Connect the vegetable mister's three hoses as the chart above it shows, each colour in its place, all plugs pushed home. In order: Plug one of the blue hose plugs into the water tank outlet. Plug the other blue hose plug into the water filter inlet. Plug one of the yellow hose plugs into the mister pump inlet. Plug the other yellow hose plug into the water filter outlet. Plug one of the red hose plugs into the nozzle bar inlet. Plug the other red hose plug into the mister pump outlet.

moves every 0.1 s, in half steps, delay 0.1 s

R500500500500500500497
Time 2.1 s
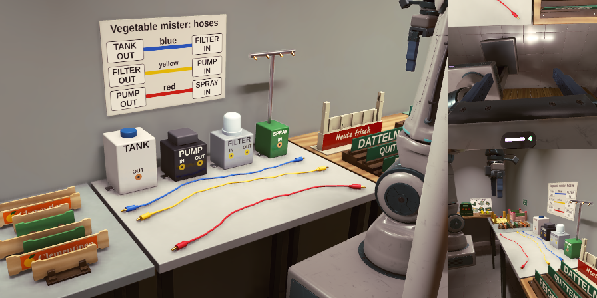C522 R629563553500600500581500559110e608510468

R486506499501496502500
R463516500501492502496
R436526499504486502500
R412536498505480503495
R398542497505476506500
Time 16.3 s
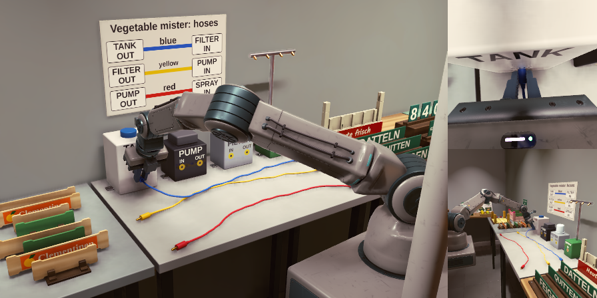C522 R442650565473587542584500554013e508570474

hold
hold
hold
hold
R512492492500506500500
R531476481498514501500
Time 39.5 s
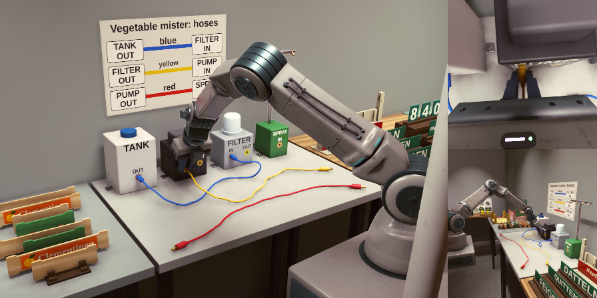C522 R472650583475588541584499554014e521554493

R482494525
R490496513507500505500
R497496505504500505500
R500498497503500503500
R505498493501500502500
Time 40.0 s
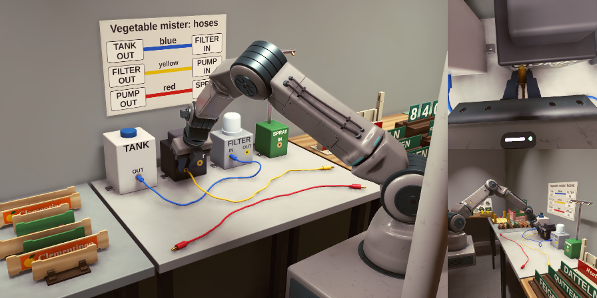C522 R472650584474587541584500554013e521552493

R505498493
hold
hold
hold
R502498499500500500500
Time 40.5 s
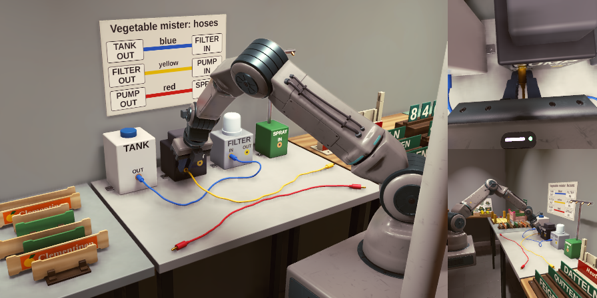C522 R472650584473587542584500554013e522552493

hold
hold
hold
R500498500
hold
hold
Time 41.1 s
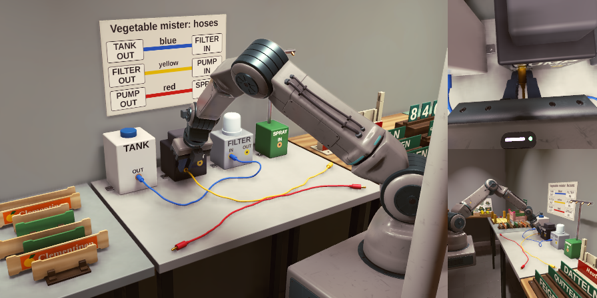C522 R472650584473587542584500554013e522552493

hold
hold
R502500499500500500513
hold
hold
R500500500
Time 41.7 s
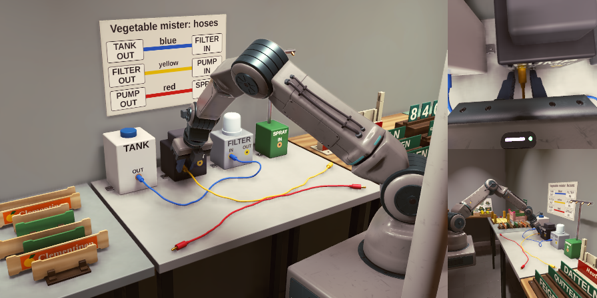C522 R472650584473587542584500554026e522552493

R509492492500504500500
R526478481499512498500
R549466477500522500500
R568464484500532500500
R582468498500536500500
R589476509500538500500
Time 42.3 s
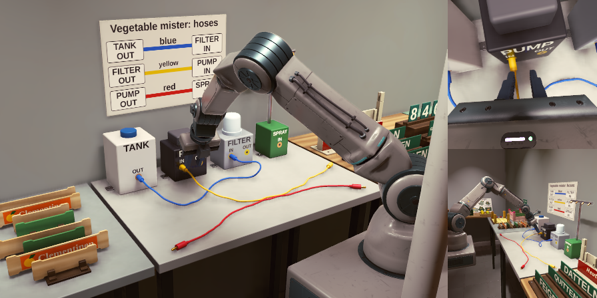C522 R481644580480587545591500541026e523547485

R592484516500538500500
R593488521500538500500e489508483
R593490523502540499500e487514490
R593492526502540499500e489516499
R595496529500538500500e489518509
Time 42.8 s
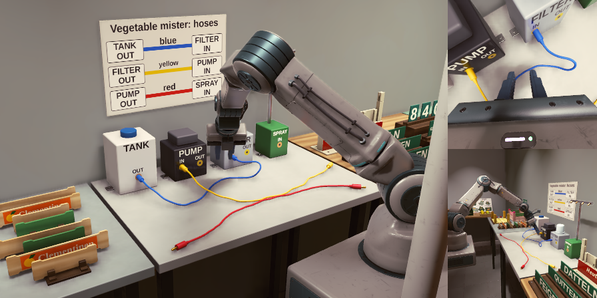C522 R505640584496587550600500508026e522546480

R597496531500538500500
R597498531500538500500
R595498532500538500500
R597500534500538500500
R595502532499538498500
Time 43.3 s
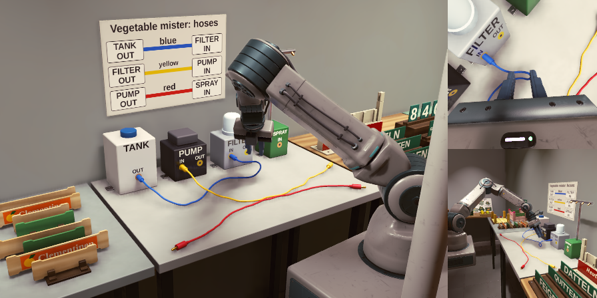C522 R530639593513586548596501473026e520551485

R595502532499538498500
R594502533500538500500e493538548
R592504532500538500500
R591506530502538499500
R590508529502538499500
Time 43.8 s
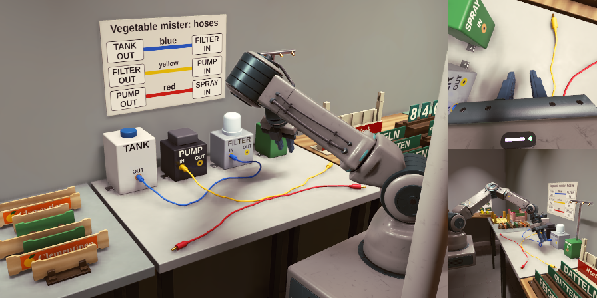C522 R557640602530587539579500439026e519561500

R589510527500538500500
R584514528500538500500
R581518528500538500500
R572522523500536500500e516548560
R561524519500532500500e515548552
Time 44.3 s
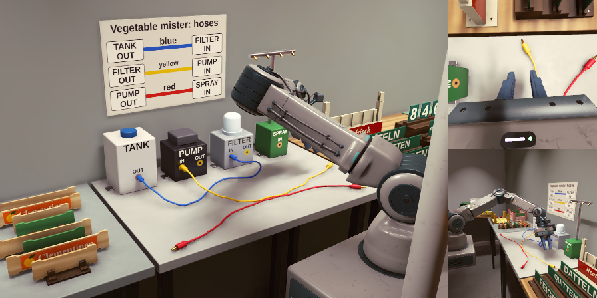C522 R577643609541587528557500418026e522569513

R544526512500524500500
R528524508500518500500
R513518502500510500500
hold
hold
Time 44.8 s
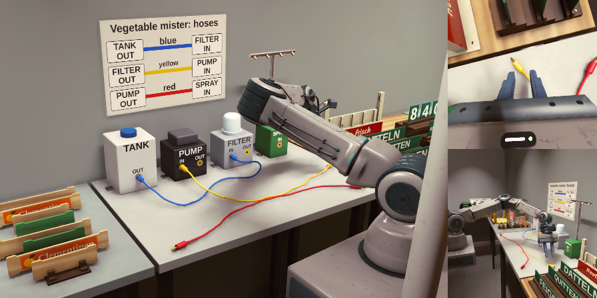C522 R587649612546587519539500408026e525578523

hold
R501502502500494500500
R504502505500488500500
R505504506500482500500
R505504506500478500500
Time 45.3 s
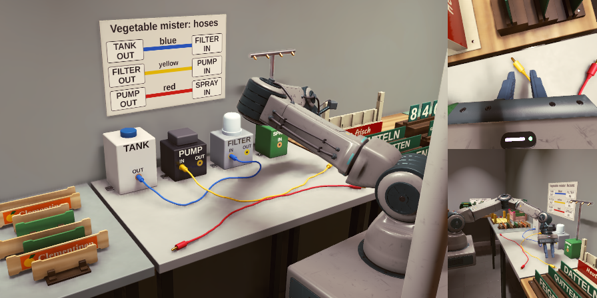C522 R588650613545587521542500409026e525577523

R507506505500476500500
R508508506502474499500
R508508509502470499500
R506508508500466500500
R508508506500466500500e532456507
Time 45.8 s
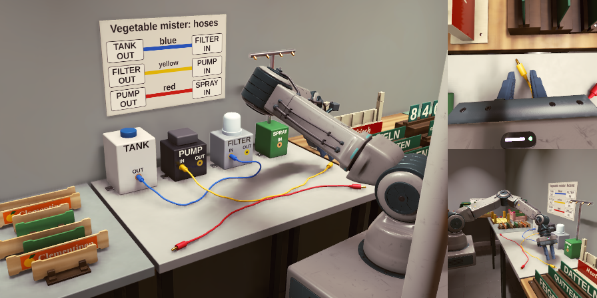C522 R589651614540586531562500421026e529570523

R509510508500468500500e536458509
R506510508500472500500e539460512
R505510506500476500500e539462512
R505512503500478500500e537468513
R504516505500482500500
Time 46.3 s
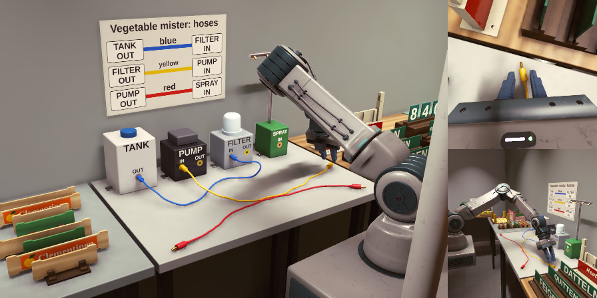C522 R591654616530586541581500441026e538559525

R503522503
R500526500
R499524498
R502516499
hold
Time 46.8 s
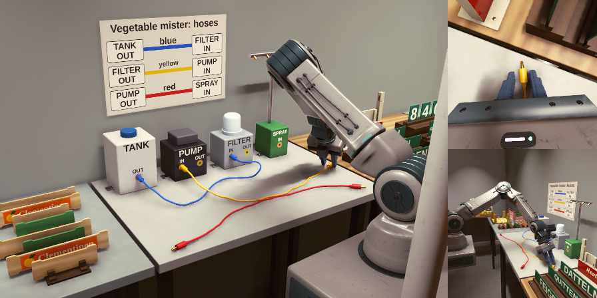C522 R591659617527586543585500448026e542557528

R500502500
R498500501500500500474
hold
hold
hold
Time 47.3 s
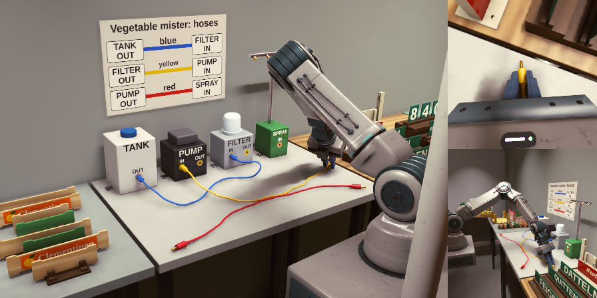C522 R591660617527586543585500447014e543558529

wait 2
R499476498500492500500
R493450498500484500500
R482424494498476501500
R468416490498470501500
R454422486500464500500
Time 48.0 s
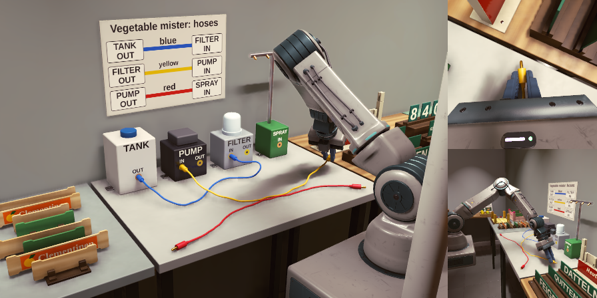C522 R589649616521587546591500459014e548545522

R445438481500462500500
R434456477500464500500e522450455
R424468475500464500500e518460459
R419480472500462500500e517466465
R416488472500462500500e520470470
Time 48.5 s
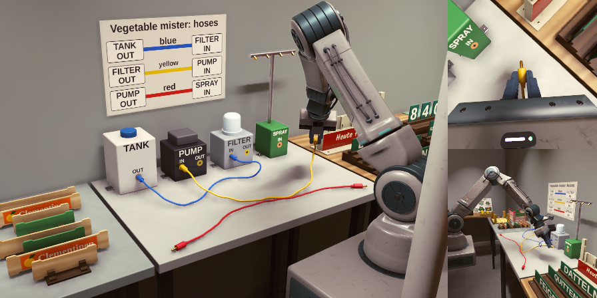C522 R574636611506586550599500488014e553534513

R411498473500464500500
R409504473498464501500
R410510477498462501500
R412518483500462500500
R411528494500462500500
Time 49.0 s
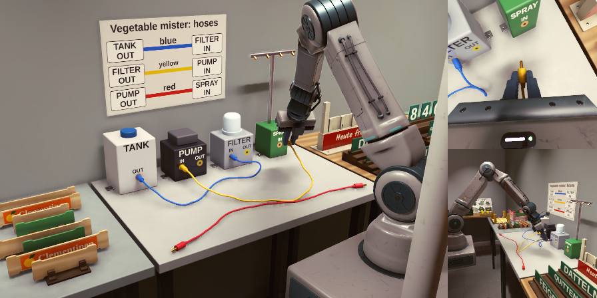C522 R549636603488587549597500525014e558528508

R416540503500464500500
R429550515498468501500
R446552522498474501500
R464544523500482500500
R480530517501490502500
